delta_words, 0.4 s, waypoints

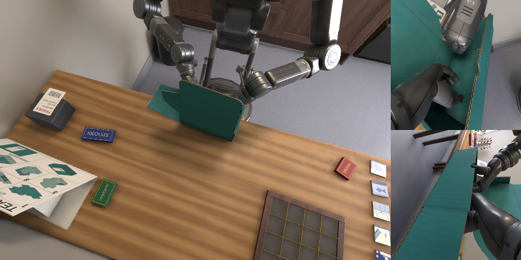R -15 737 427, -35 71 -61, 85 -4 -53, 0, tips 8 40 122, 17 52 124, 7 45 62, -10 43 56, -22 42 51. L 112 748 399, -1 100 -1, 95 2 30, 36, tips 15 -21 124, 21 -72 125, 4 -72 125, -13 -73 122, -28 -78 109. Base. Camera 1590, 1 91 41, 100 -1 0

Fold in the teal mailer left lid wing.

R left 1 down 7 away 4 tipaway 2t505516494i502485493m500500501r500500500l501499501 L down 16 near 1 tipaway 0 open 1t500501500i500500500m500501500r500500500l500502501 B500500500
